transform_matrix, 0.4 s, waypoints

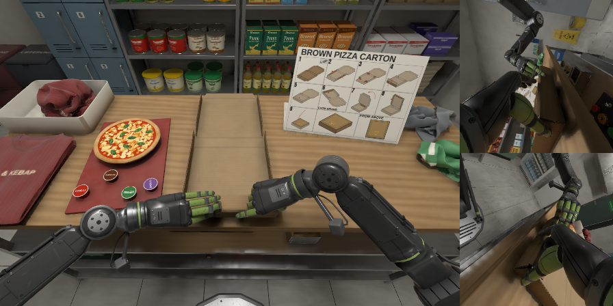R 363 -82 39, 26 15 -95, -28 96 8, 73, tips 15 -12 123, 16 108 123, 7 43 75, -10 40 66, -21 39 60. L 363 83 58, 62 -48 -63, 28 88 -39, 96, tips 14 19 120, 21 -104 125, 4 -106 125, -12 -107 122, -28 -105 102. Base. Head 0 49. Camera 99 0 577, 66 0 -75, 0 -100 0
right matrix: -0.926 -0.276 0.258 0.363 -0.243 0.958 0.154 -0.082 -0.290 0.080 -0.954 0.039; gripper: 0.073; thumb: 0.015 -0.012 0.123; index: 0.016 0.108 0.123; middle: 0.007 0.043 0.075; ring: -0.010 0.040 0.066; little: -0.021 0.039 0.060
left matrix: -0.738 0.277 0.615 0.363 -0.068 0.877 -0.476 0.083 -0.672 -0.393 -0.628 0.058; gripper: 0.096; thumb: 0.014 0.019 0.120; index: 0.021 -0.104 0.125; middle: 0.004 -0.106 0.125; ring: -0.012 -0.107 0.122; little: -0.028 -0.105 0.102
base: 0.000 0.000 0.000
head: -0.002 0.850

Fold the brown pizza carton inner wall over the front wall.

right matrix: -0.927 -0.274 0.257 0.363 -0.239 0.958 0.161 -0.078 -0.290 0.088 -0.953 0.040; gripper: 0.058; thumb: 0.014 0.001 0.127; index: 0.012 0.106 0.123; ring: -0.010 0.040 0.067
left matrix: -0.743 0.284 0.605 0.360 -0.071 0.866 -0.494 0.077 -0.665 -0.410 -0.624 0.058; gripper: 0.095; thumb: 0.018 0.006 0.124; index: 0.021 -0.106 0.124; ring: -0.013 -0.107 0.121
head: 0.001 0.848
